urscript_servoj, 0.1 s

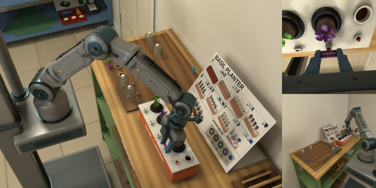R joints 33 40 -15 82 -1 69 -46, 435 -397 125, -26 0 -96, 2 -100 -1, 33. Torso joints 524. Base. Camera 113 -1039 1174, 23 65 -73, 94 -35 -1
servoj([0.5700, 0.7042, -0.2668, 1.4372, -0.0189, 1.2079, -0.8063])
rq_move(178)
set_torso([0.524])
set_base([0.000, 0.000, 0.0000])

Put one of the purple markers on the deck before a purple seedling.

rq_move(153)
set_base([0.000, 0.000, 0.0004])
